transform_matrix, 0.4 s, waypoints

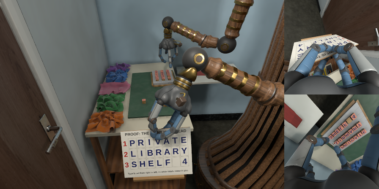R 490 -474 919, -1 0 -100, 100 6 -1, 29, tips 0 -24 179, 146 0 158, 0 25 179, -140 0 163. L 588 402 1028, 48 43 -76, 58 49 65, 4, tips 0 12 175, 11 0 175, 0 -12 176, -11 -1 176. Base. Camera 575 835 1484, 9 -83 -55, -100 -6 -8
right matrix: -0.055 0.998 -0.006 0.490 0.998 0.055 0.001 -0.474 0.002 -0.006 -1.000 0.919; gripper: 0.029; thumb: 0.000 -0.024 0.179; index: 0.146 0.000 0.158; middle: 0.000 0.025 0.179; ring: -0.140 0.000 0.163
left matrix: -0.655 0.584 0.479 0.588 0.755 0.490 0.435 0.402 0.019 0.647 -0.762 1.028; gripper: 0.004; thumb: 0.000 0.012 0.175; index: 0.011 0.000 0.175; middle: 0.000 -0.012 0.176; ring: -0.011 -0.001 0.176
base: 0.000 0.000 0.000

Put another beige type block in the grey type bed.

right matrix: -0.148 0.989 -0.002 0.496 0.989 0.148 -0.002 -0.485 -0.001 -0.002 -1.000 0.920; gripper: 0.055; thumb: 0.000 -0.040 0.179; middle: 0.000 0.040 0.179; ring: -0.146 0.000 0.157
left matrix: -0.655 0.584 0.479 0.585 0.755 0.490 0.435 0.367 0.019 0.647 -0.762 1.028; gripper: 0.000; thumb: -0.005 -0.009 0.160; index: -0.024 -0.018 0.144; middle: 0.017 0.026 0.141; ring: 0.022 0.014 0.148
